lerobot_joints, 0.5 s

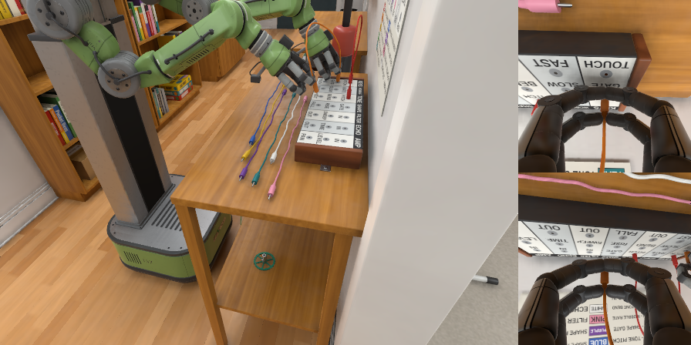R joints -21 -9 27 99 148 81 77, 594 -40 875, 75 14 -64, -18 98 0, 0, tips 18 -5 131, 18 4 132, -18 8 130, -18 -9 131. L joints -3 -14 71 44 21 -79 -65, 644 178 828, 56 0 -83, 0 100 0, 0, tips 18 5 131, 18 -4 132, -18 -9 130, -18 9 130. Torso joints 657. Base. Camera 689 -800 1183, -25 75 -61, 96 28 -4
{"right_j1.pos": -20.8, "right_j2.pos": -9.0, "right_j3.pos": 27.0, "right_j4.pos": 99.5, "right_j5.pos": 148.2, "right_j6.pos": 80.8, "right_j7.pos": 76.9, "right_grip.pos": 0, "right_thumb_x.pos": 18.4, "right_thumb_y.pos": -4.9, "right_thumb_z.pos": 131.4, "right_index_x.pos": 18.4, "right_index_y.pos": 4.1, "right_index_z.pos": 132.3, "right_middle_x.pos": -18.4, "right_middle_y.pos": 8.4, "right_middle_z.pos": 130.4, "right_ring_x.pos": -18.4, "right_ring_y.pos": -9.3, "right_ring_z.pos": 130.8, "left_j1.pos": -2.6, "left_j2.pos": -14.4, "left_j3.pos": 70.5, "left_j4.pos": 44.3, "left_j5.pos": 20.7, "left_j6.pos": -78.8, "left_j7.pos": -64.6, "left_grip.pos": 0, "left_thumb_x.pos": 18.4, "left_thumb_y.pos": 5.0, "left_thumb_z.pos": 130.8, "left_index_x.pos": 18.4, "left_index_y.pos": -4.1, "left_index_z.pos": 131.6, "left_middle_x.pos": -18.4, "left_middle_y.pos": -9.1, "left_middle_z.pos": 129.7, "left_ring_x.pos": -18.4, "left_ring_y.pos": 9.4, "left_ring_z.pos": 129.9, "t1.pos": 657.2, "forward.pos": 0.0, "left.pos": 0.0, "turn_left.pos": 0.0}

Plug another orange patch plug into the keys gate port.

{"right_j1.pos": -20.7, "right_j2.pos": -8.7, "right_j3.pos": 27.0, "right_j4.pos": 99.1, "right_j5.pos": 148.3, "right_j6.pos": 80.9, "right_j7.pos": 76.8, "right_grip.pos": 0, "right_thumb_x.pos": 18.4, "right_thumb_y.pos": 15.4, "right_thumb_z.pos": 114.3, "right_index_x.pos": 18.4, "right_index_y.pos": -26.2, "right_index_z.pos": 104.0, "right_middle_x.pos": -18.4, "right_middle_y.pos": -18.5, "right_middle_z.pos": 108.1, "right_ring_x.pos": -18.4, "right_ring_y.pos": 18.3, "right_ring_z.pos": 108.2, "left_j1.pos": -2.7, "left_j2.pos": -13.9, "left_j3.pos": 68.5, "left_j4.pos": 43.5, "left_j5.pos": 19.6, "left_j6.pos": -76.9, "left_j7.pos": -65.1, "left_grip.pos": 0, "left_thumb_x.pos": 18.4, "left_thumb_y.pos": -14.3, "left_thumb_z.pos": 114.7, "left_index_x.pos": 18.4, "left_index_y.pos": 26.0, "left_index_z.pos": 104.5, "left_middle_x.pos": -18.4, "left_middle_y.pos": 17.8, "left_middle_z.pos": 108.7, "left_ring_x.pos": -18.4, "left_ring_y.pos": -17.8, "left_ring_z.pos": 108.9, "t1.pos": 656.4, "forward.pos": 0.0, "left.pos": 0.0, "turn_left.pos": 0.0}
